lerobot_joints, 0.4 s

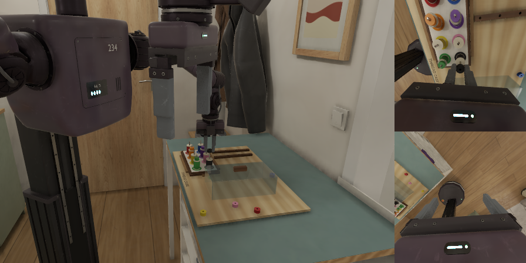R joints -31 146 51 99 -84 45 141, 465 -212 451, 0 0 -100, 0 -100 0, 110. L joints 82 106 -108 123 -67 -12 40, 261 435 112, 0 0 -100, 91 42 0, 19. Torso joints 834. Base. Camera 623 -545 559, -37 87 -34, 92 40 1
{"right_j1.pos": -31.0, "right_j2.pos": 146.4, "right_j3.pos": 50.8, "right_j4.pos": 99.2, "right_j5.pos": -83.8, "right_j6.pos": 45.4, "right_j7.pos": 141.0, "right_grip.pos": 100, "left_j1.pos": 82.3, "left_j2.pos": 105.7, "left_j3.pos": -108.0, "left_j4.pos": 123.2, "left_j5.pos": -66.9, "left_j6.pos": -11.8, "left_j7.pos": 39.7, "left_grip.pos": 17, "t1.pos": 834.0, "forward.pos": 0.0, "left.pos": 0.0, "turn_left.pos": 0.0}

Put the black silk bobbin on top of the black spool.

{"right_j1.pos": -31.0, "right_j2.pos": 146.4, "right_j3.pos": 50.8, "right_j4.pos": 99.2, "right_j5.pos": -83.8, "right_j6.pos": 45.4, "right_j7.pos": 141.0, "right_grip.pos": 100, "left_j1.pos": 80.5, "left_j2.pos": 104.0, "left_j3.pos": -110.2, "left_j4.pos": 121.3, "left_j5.pos": -62.8, "left_j6.pos": -12.8, "left_j7.pos": 38.7, "left_grip.pos": 0, "t1.pos": 834.0, "forward.pos": 0.0, "left.pos": 0.0, "turn_left.pos": 0.0}
